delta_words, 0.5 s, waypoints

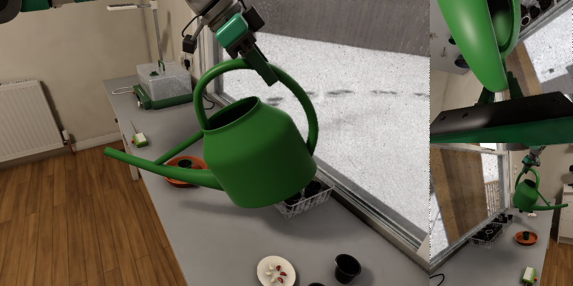R 95 163 478, 63 77 -6, 9 0 100, 26. Camera 1375, -2 54 84, 100 3 0

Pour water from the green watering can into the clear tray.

R right 37 down 2 away 34 cw 21 tipright 1 close 26
